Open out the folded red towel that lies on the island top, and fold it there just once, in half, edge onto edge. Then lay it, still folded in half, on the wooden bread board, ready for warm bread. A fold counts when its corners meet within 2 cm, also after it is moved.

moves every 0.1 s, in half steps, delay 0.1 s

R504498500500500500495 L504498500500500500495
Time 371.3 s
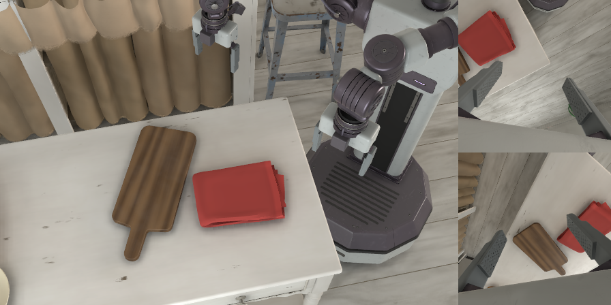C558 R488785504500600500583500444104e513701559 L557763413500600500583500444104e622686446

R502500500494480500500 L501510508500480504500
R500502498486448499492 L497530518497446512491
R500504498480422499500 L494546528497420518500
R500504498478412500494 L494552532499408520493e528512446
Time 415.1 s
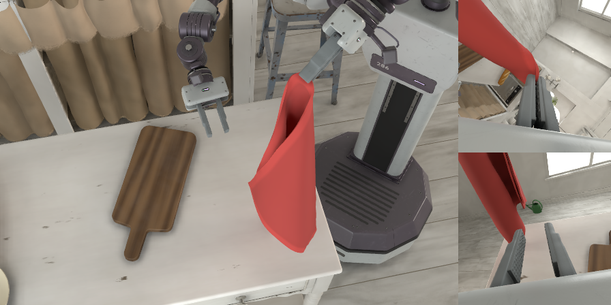C558 R491787443530526408405500469033e495765569 L526688404436560453465422449002e618685456

hold
hold
hold
hold
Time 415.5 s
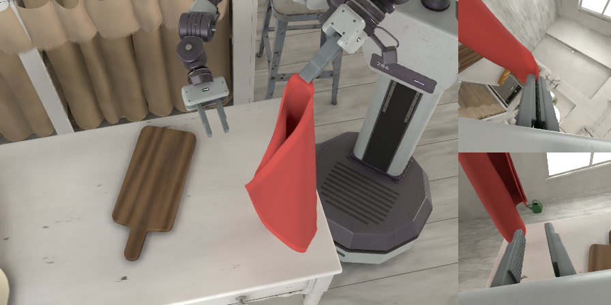C558 R491787443530526408405500469033e495765569 L526688404436560453465422449002e618685456

hold
hold
hold
hold
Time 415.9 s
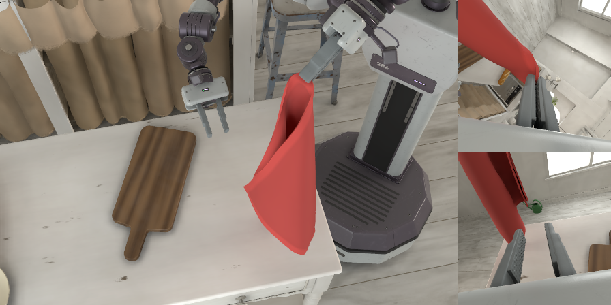C558 R491787443530526408405500469033e495765569 L526688404436560453465422449002e618685456

hold
hold
hold
hold
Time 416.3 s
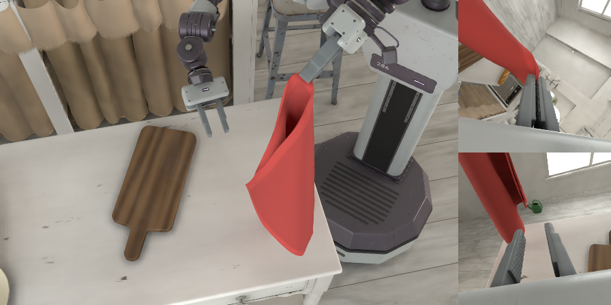C558 R491787443530526408405500469033e495765569 L526688404436560453465422449002e618685456

hold
hold
hold
hold
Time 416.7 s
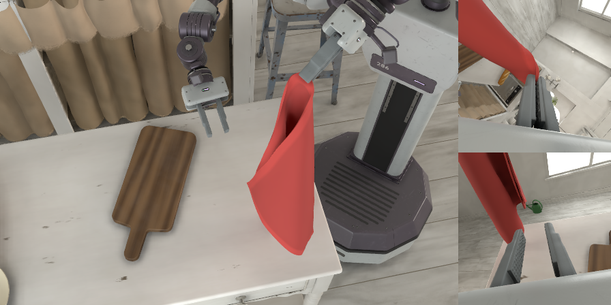C558 R491787443530526408405500469033e495765569 L526688404436560453465422449002e618685456

hold
hold
hold
hold
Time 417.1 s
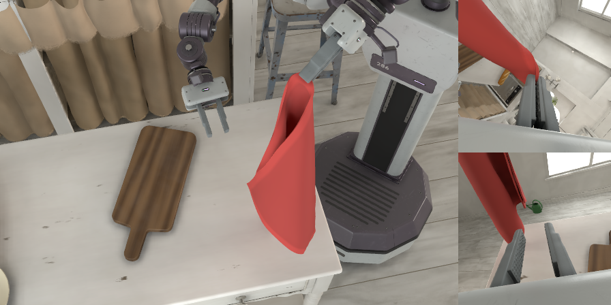C558 R491787443530526408405500469033e495765569 L526688404436560453465422449002e618685456

hold
hold
hold
hold
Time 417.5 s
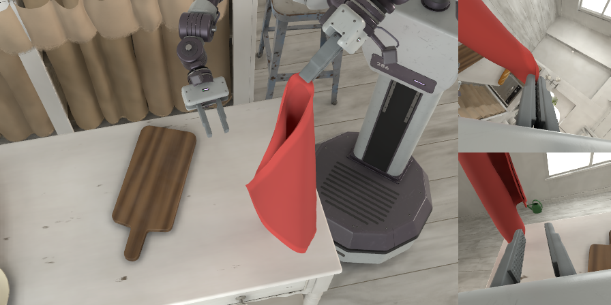C558 R491787443530526408405500469033e495765569 L526688404436560453465422449002e618685456

hold
R516500477502494502500 L506504500
R527504452506488502496 L506508500
R539508427510482505500 L504512500
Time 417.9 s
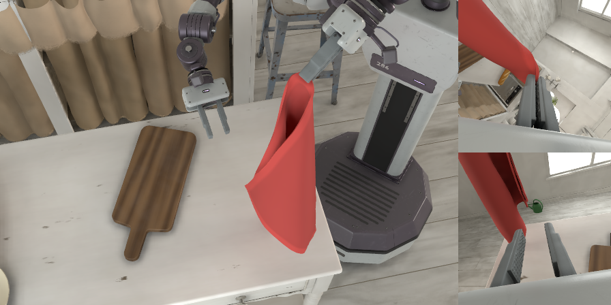C558 R492788441532527409406499466032e494766568 L526689405436560453465422449002e618684456

R544512417510480505500 L504514498
R541510427510482505500 L506512500
R532506444508486503500 L508508503
R520500471504492502500
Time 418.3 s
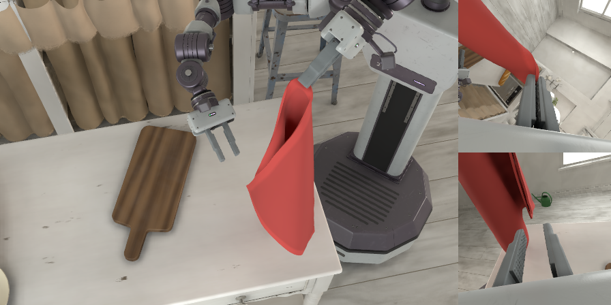C558 R500790425543534416411500454029e489772546 L526692404436560453465422448002e622684453

L506498506
R504498502
hold
hold
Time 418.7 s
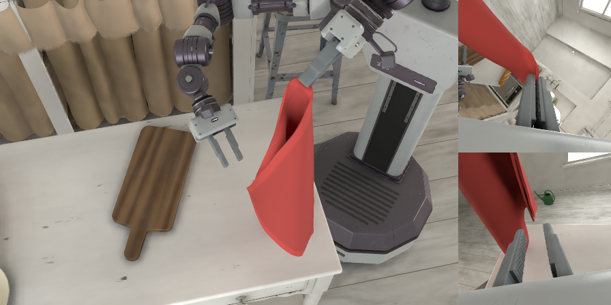C558 R501790424544534417412500453029e488772544 L526691405436560453464422449002e622684453

hold
hold
L506500498
hold
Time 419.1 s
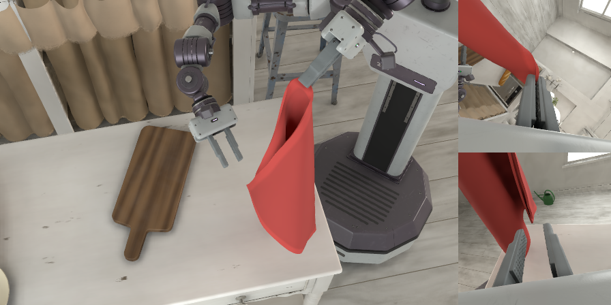C558 R501790424544534417412500453029e488772544 L526692404436560453465422449002e622684453

hold
hold
hold
hold
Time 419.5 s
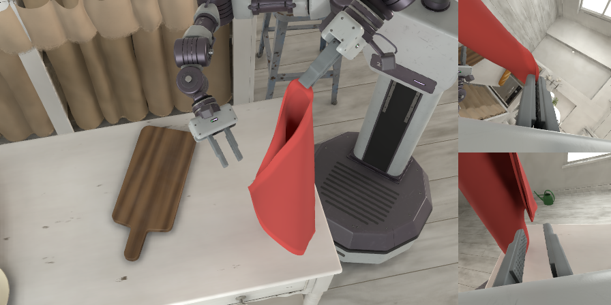C558 R501790424544534417412500453029e488772544 L526692404436560453465422449002e622684452

hold
hold
hold
hold
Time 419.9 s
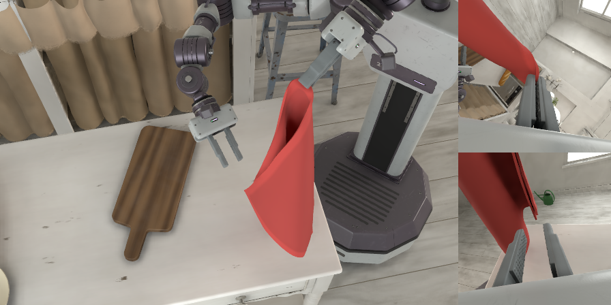C558 R501790424544534417412500453029e488772544 L526692404436560453465422449002e622684452

hold
hold
hold
hold
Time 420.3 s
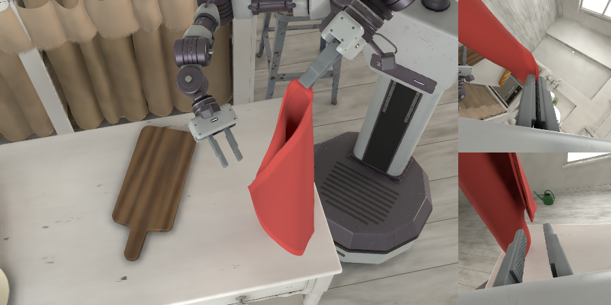C558 R501790424544534417412500453029e488772544 L526692404436560453465422449002e622684452

L506498500
hold
hold
hold
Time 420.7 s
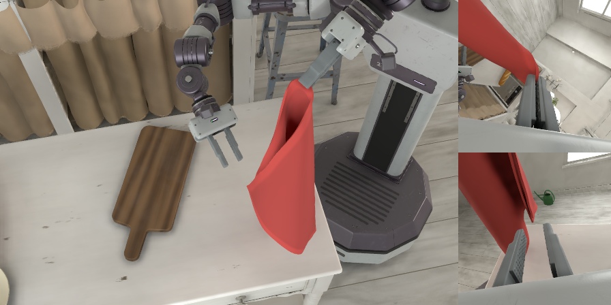C558 R501790424544534417412500453029e488772544 L526692404436560453464422449002e622684452

hold
hold
hold
hold
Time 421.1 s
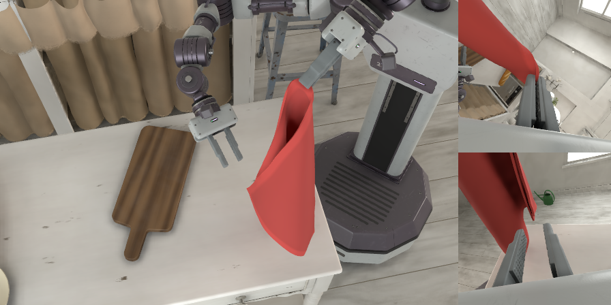C558 R501790424544534417412500453029e488772544 L526692404436560453465422449002e622684452

hold
hold
hold
hold
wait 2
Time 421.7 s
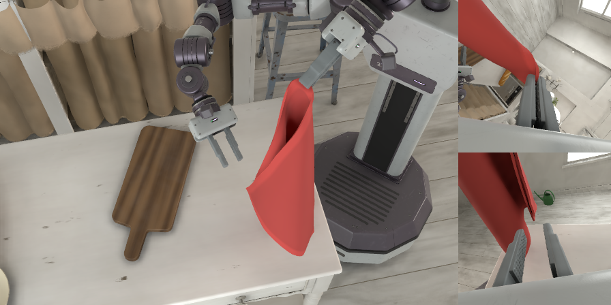C558 R501790424544534417412500453029e488772544 L526692404436560453465422449002e622684452

hold
hold
hold
hold
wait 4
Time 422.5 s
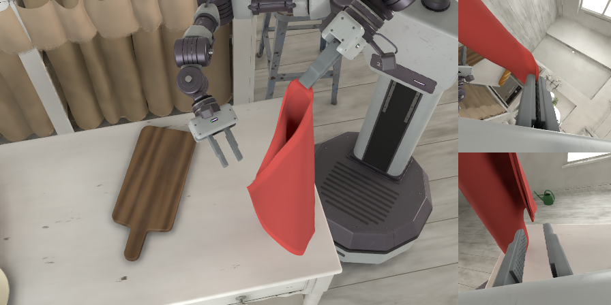C558 R501790424544534417412500453029e488772544 L526692404436560453465422449002e622684452

hold
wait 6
R511502485
R522506467e498506468
R534512448e498508450
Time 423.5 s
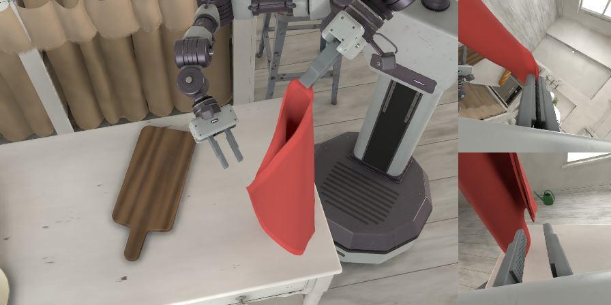C558 R501791422544534417412500453029e488772544 L526692404436560453465422449002e622684452

R538514439
R536514442
R531514452
R525512464
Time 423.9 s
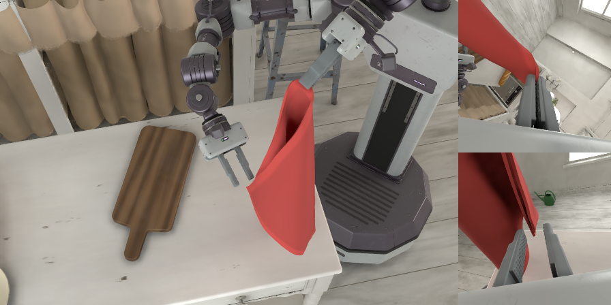C558 R508794411544534417412500453029e488774534 L527692404436560453465422449002e622683452

R520512471
R513506483
R507502492
hold
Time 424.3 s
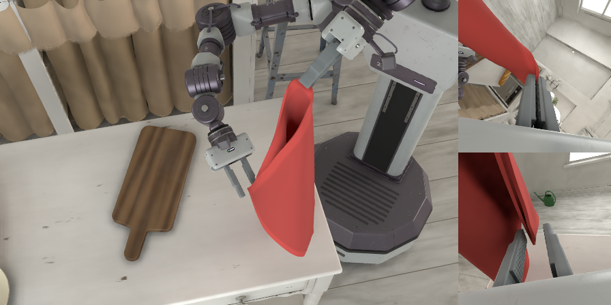C558 R510796406544534417412500453029e489776528 L526692404436560453465422449002e622683452

R502498502500500500472
hold
hold
R504498500
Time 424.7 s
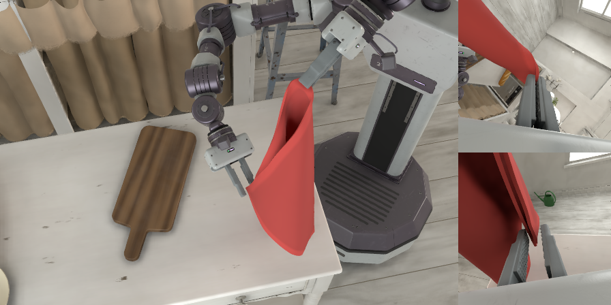C558 R510796406544534417412500453017e489776528 L526692404436560453465422449002e622683452

hold
hold
hold
hold
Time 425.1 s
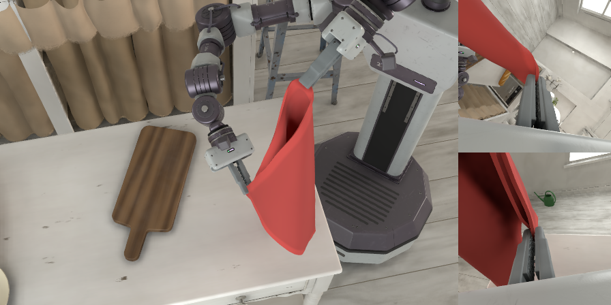C558 R510796406544534417412500453005e489776528 L526692404436560453465422449002e622683452

hold
hold
hold
hold
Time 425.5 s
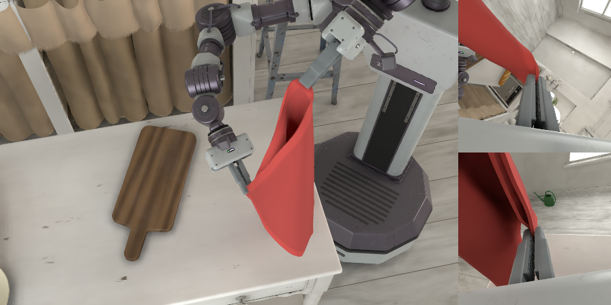C558 R510796406544534417412500453004e489776528 L526692404436560453465422449002e622683452

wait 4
R502498500500500500514
hold
hold
R504498502
R504498504
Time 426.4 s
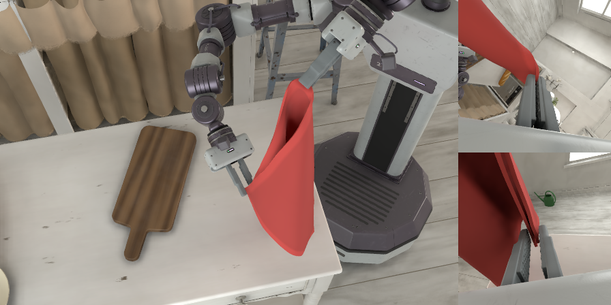C558 R510796406544534417412500453018e489776528 L526692404436560453465422449002e622683452

R499494510
R495492512
R488494505
R486498495
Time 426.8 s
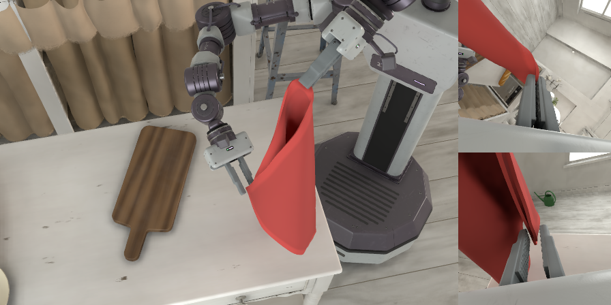C558 R510795407544534417412500453018e489776529 L526692404436560453465422449002e622683452

R493500487
R503500488
R507500492
hold
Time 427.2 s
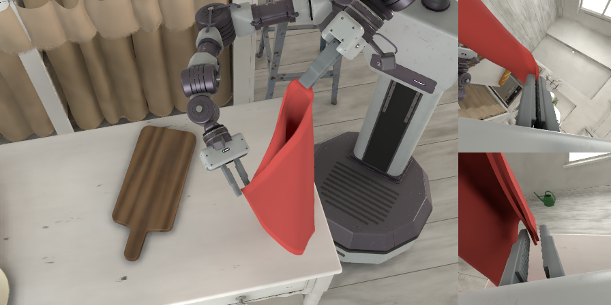C558 R508796405545534417412500453018e489775527 L526692404436560453465422449002e622683452

hold
R504498502500500500482
hold
hold
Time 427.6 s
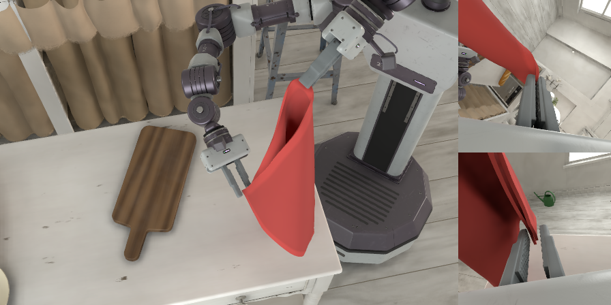C558 R508796405544534417412500453018e489776527 L526692404436560453465422449002e622683452

hold
hold
hold
hold
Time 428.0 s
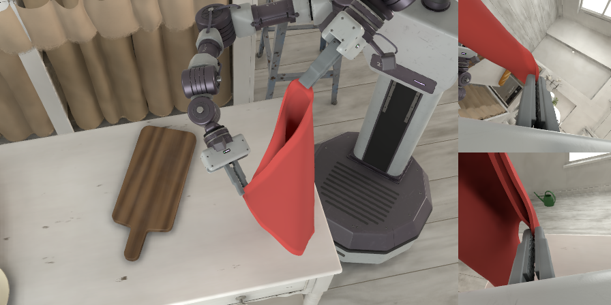C558 R508796405545534417412500453004e489776527 L526692404436560453465422449002e622683452

hold
hold
hold
hold
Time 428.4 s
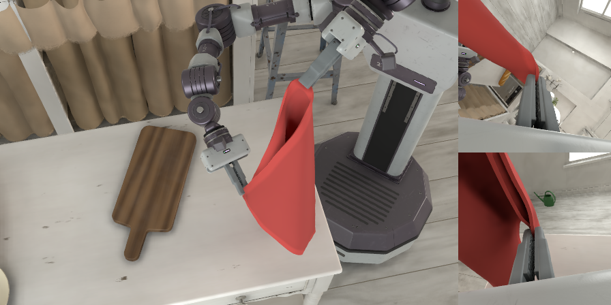C558 R508796405544534417412500453004e489776527 L526692404436560453465422449002e622683452

hold
hold
R502498500500500502516
hold
hold
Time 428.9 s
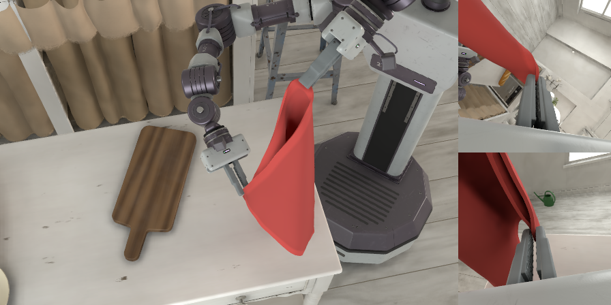C558 R508796405544534417412500453010e489776527 L526692404436560453465422449002e622683452

hold
R504496502
R504494506
R503490510
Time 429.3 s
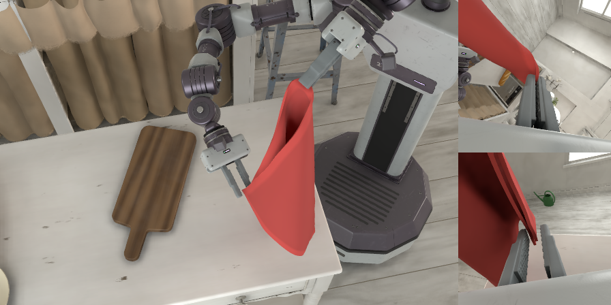C558 R508796405544534417412500453020e489775527 L526692404436560453465422449002e622683452

hold
hold
hold
hold
R502500504487500491500
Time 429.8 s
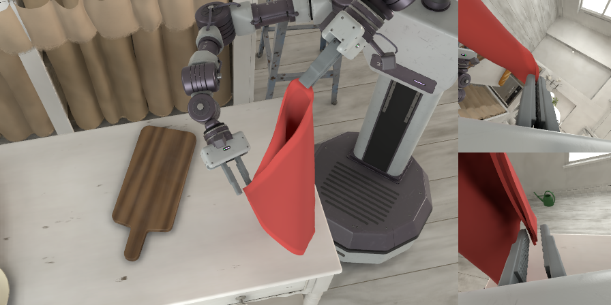C558 R508795406544534417412500453020e489775528 L526692404436560453465422449002e622683452

R499500508475500486500
R497502510477500488500
hold
R496496500
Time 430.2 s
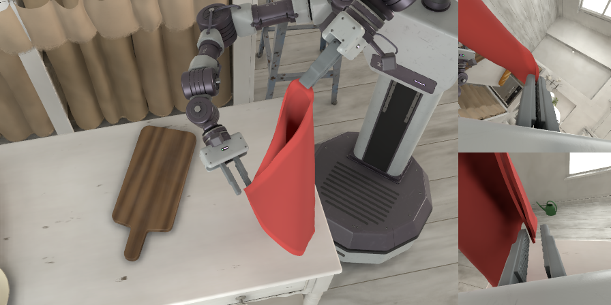C558 R507795407546522414412500453020e490780532 L526692404436560453465422449002e622683452

R494498494
R490498493
R490498493
hold
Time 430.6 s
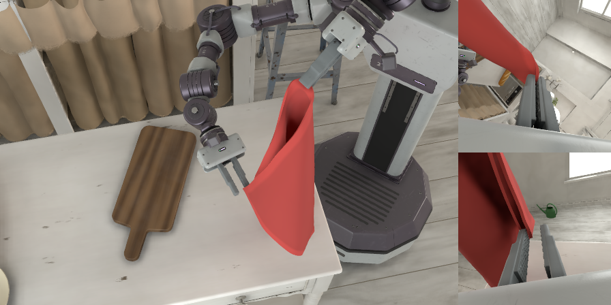C558 R506795406546521414412500453020e490781531 L527692404436560453465422449002e622683452

R500498498
R506500494
R509502489500500500480
R509502489
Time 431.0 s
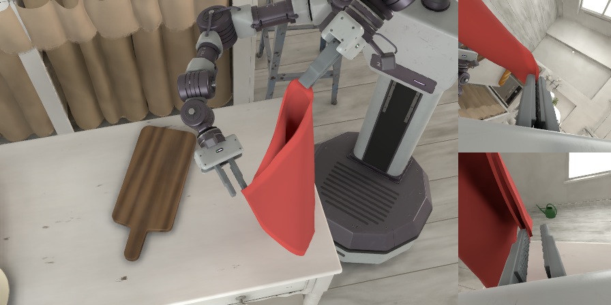C558 R505795405546521414412500453020e490781529 L526692404436560453465422449002e622683452

R506500494
hold
hold
hold
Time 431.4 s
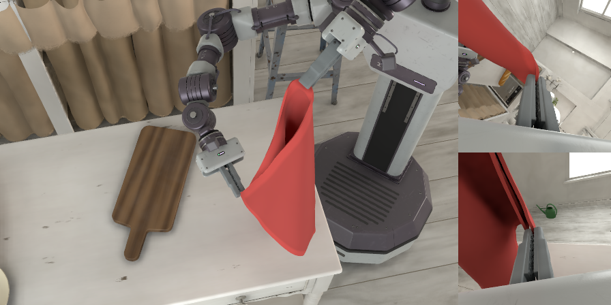C558 R506796404546521414412500453003e490781528 L526692404436560453465422449002e622683452

hold
hold
hold
hold
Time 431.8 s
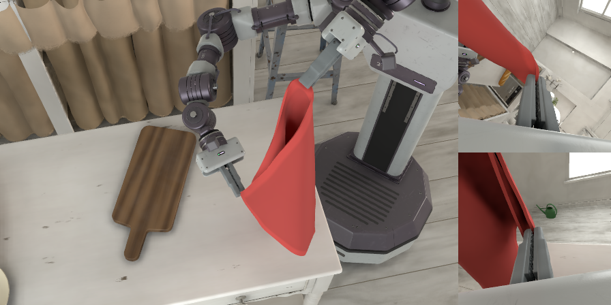C558 R506795404546521414412500453002e490781529 L526692404436560453465422449002e622683452

hold
hold
hold
hold
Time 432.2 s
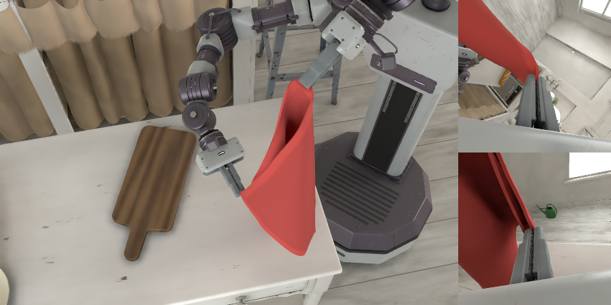C558 R506795404546521414412500453002e490781529 L526692404436560453465422449002e622683452

hold
R492478499500504500500 L514504503492510495500
R482460497500510500500 L524510504483520491500
R474444494500514500500 L534512504477528486500
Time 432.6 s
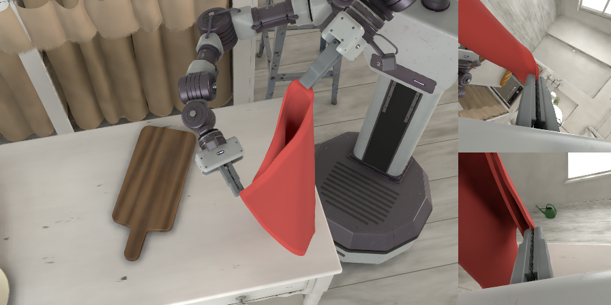C558 R504794404545520413411500454002e490781529 L527692404435560453461421453002e623683452

R476442492500514502500 L536510503475528486500
R474440494500514502500 L534512504473528484500
R472442494500514500500 L530514506473530484500
R472444496500514500500 L530514506473530484500
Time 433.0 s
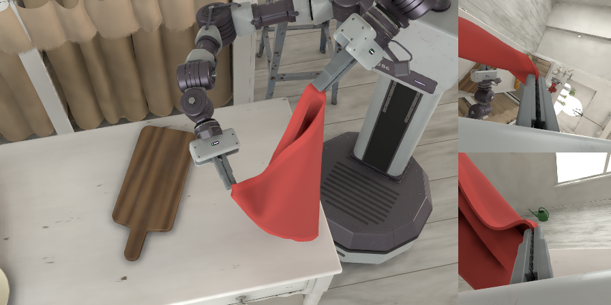C558 R499783403536521409407499463002e489777529 L533695404432559455447419475002e635681444

R472442494498514500500 L532512502473528486500
R474440492498514500500 L532512502473528486500
R472440492498514500500 L534512502473530486500
R473440490496512500500 L532514502471530486500
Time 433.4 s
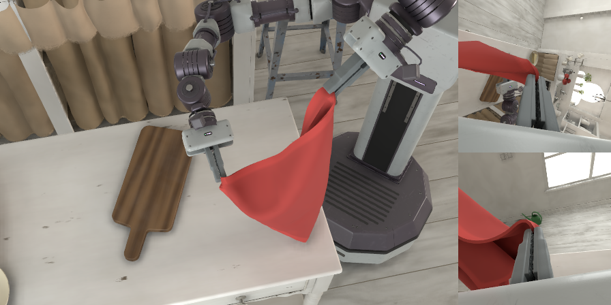C558 R493772401528520406404500471002e488772529 L538698405430557458437423501002e645680439

R471440488496514500500 L532514500471528486500
R471440484498514500500 L530514498471526486500
R471436480498514500500 L530514496469526488500
R470436476498512500500 L533516492469526488500
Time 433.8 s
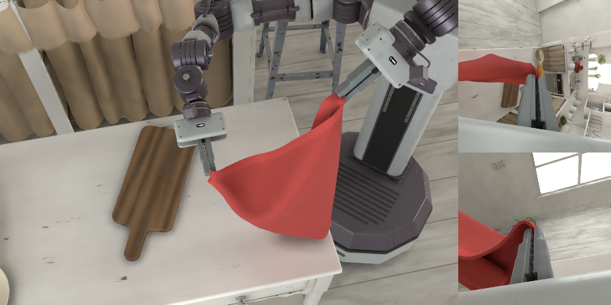C558 R487761399520518404402500479002e488768526 L543701405427556460432432527002e654680435

R470434470496512500500 L533518488469526488500
R468434464498514500500 L531520484469526488500
R467432460498514500500 L529520482467526490500
R465430457498514500500 L531520480467524490500
